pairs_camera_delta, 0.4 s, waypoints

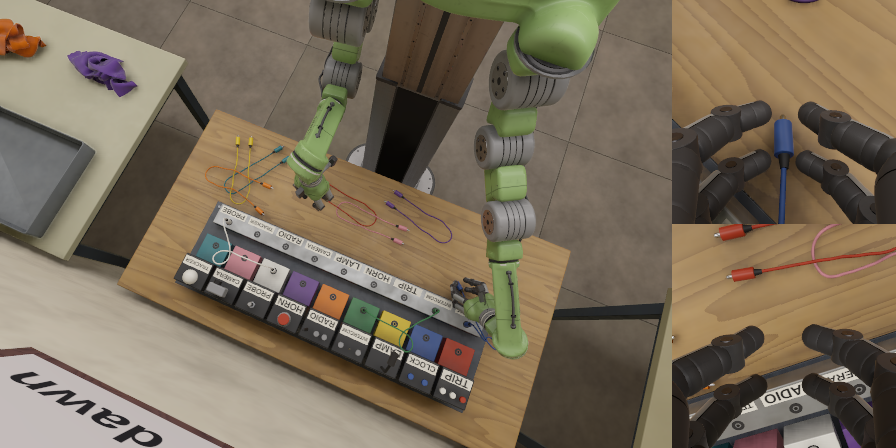R -63 -82 1126, 0 25 97, 73 66 -17, 23, tips 18 -20 147, 18 20 147, -18 20 146, -18 -20 147. L 387 195 1187, -18 -39 90, 95 -29 6, 16, tips 18 16 146, 18 -16 146, -18 -16 146, -18 16 146. Base. Camera 1237, 0 -25 -97

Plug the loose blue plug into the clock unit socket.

R: position x=+0 y=+0 z=+0 grip=+1 thumb thumb_x=+0 thumb_y=+0 thumb_z=+0 index index_x=+0 index_y=+0 index_z=+0 middle middle_x=+0 middle_y=+0 middle_z=+0 ring ring_x=+0 ring_y=+0 ring_z=+0 | L: position x=+1 y=-2 z=+1 rotation rx=+0.1 ry=-0.6 rz=-2.4 grip=+1 thumb thumb_x=+0 thumb_y=+0 thumb_z=+0 index index_x=+0 index_y=-1 index_z=+0 middle middle_x=+0 middle_y=+1 middle_z=+0 ring ring_x=+0 ring_y=+0 ring_z=+0 | base forward=+0 left=+0 turn_left=+0.0
